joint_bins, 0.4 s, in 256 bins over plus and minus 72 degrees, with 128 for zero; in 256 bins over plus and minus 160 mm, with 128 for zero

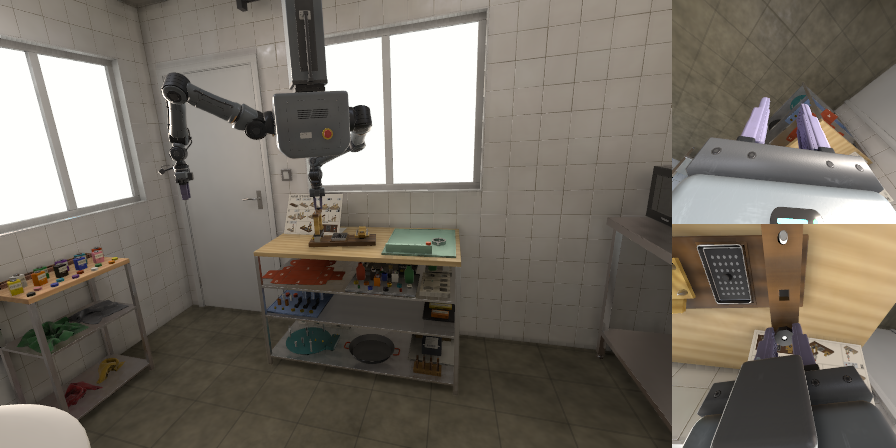R joints 71 15 -100 74 -70 -14 -23, 488 -76 225, 0 0 -100, 16 99 0, 25. L joints 31 126 -71 117 -47 13 2, 169 619 416, 0 0 -100, 100 0 0, 40. Torso joints 764. Base. Camera -1606 239 655, 95 -19 -25, -21 -97 -7

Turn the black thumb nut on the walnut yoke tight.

121 129 140 126 122 120 208 41 128 128 128 128 128 128 128 109 128 128 128 128
